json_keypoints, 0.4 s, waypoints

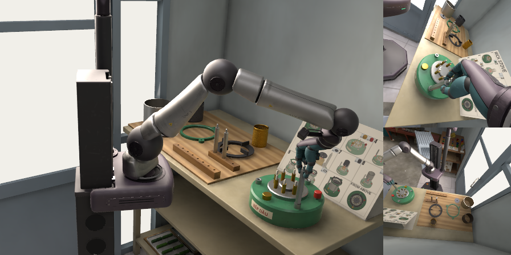R 530 -181 199, 0 0 -100, -8 100 0, 7, tips 15 30 125, 16 61 126, 7 44 74, -10 40 66, -21 39 60. Base. Camera -98 -1204 776, 23 90 -37, 97 -22 6
{"arm": {"points": [529.6, -181.2, 319.3, 530.7, -194.6, 199.3, 528.4, -167.6, 199.3], "thumb": [15.0, 30.4, 124.8], "index": [15.5, 61.0, 125.9], "middle": [6.6, 44.0, 74.3], "ring": [-9.8, 40.2, 65.7], "little": [-21.4, 38.7, 59.6]}, "base": [0.0, 0.0, 0.000]}

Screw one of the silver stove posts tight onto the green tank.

{"arm": {"points": [530.2, -180.8, 318.6, 526.8, -190.5, 198.6, 533.1, -171.5, 198.6], "thumb": [17.0, 47.6, 119.3], "index": [18.5, 44.6, 120.0], "middle": [6.6, 44.0, 71.8], "ring": [-9.8, 40.2, 63.2], "little": [-20.9, 39.2, 57.1]}, "base": [-0.1, 0.2, 0.000]}
